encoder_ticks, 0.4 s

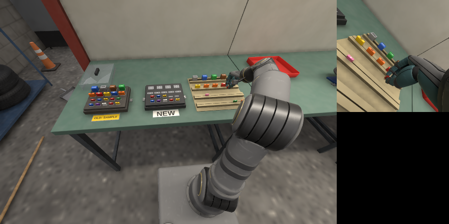R joints 17 11 -20 97 41 43 -59, 502 -208 75, 10 -1 -99, 99 0 10, 1, tips 13 33 104, 20 47 105, 5 46 105. Torso joints 403. Base. Camera 15 152 505, 62 -5 -78, -8 -100 0
2236,2169,1819,3154,2514,2534,1382,1,13,33,104,20,47,105,5,46,105,403,0,0,2048

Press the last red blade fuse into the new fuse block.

2107,2026,1888,3290,2306,2431,1662,0,15,45,100,19,42,104,5,40,103,403,0,0,2048
